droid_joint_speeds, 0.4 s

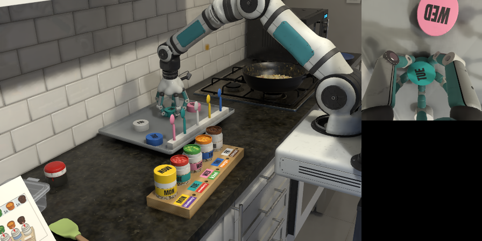R joints 6 43 80 -8 50 -115, 714 -98 49, 10 -12 -99, -39 91 -15, 53, tips 0 -36 146, 33 -11 146, 20 27 146, -20 27 146, -33 -11 146. Torso joints 701. Base. Camera -153 1090 616, 53 -76 -38, -83 -56 -4

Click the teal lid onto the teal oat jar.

[-0.23, -0.41, 0.37, -0.01, 0.06, 0.28, 0.76, 0.000, 0.000, 0.000, 0.000, 0.000, 0.000, 0.000, 0.000, 0.000, 0.000, 0.000, 0.000, 0.000, 0.000, 0.000, 0.000, 0.000, 0.000, 0.000]
